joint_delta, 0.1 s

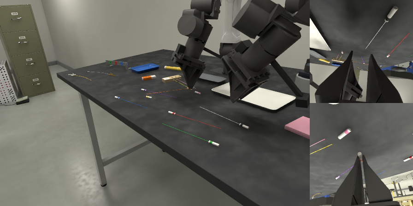R joints 24 1 122 39 108 42, 351 -197 892, 39 -16 -91, 36 93 -2, 5. L joints 39 12 110 25 63 -36, 347 -1 911, 8 -66 -75, 99 12 1, 30. Camera 767 356 1142, -40 -82 -41, -88 47 -8

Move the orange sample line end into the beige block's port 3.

R481481524451438333499 L505502502494503507500
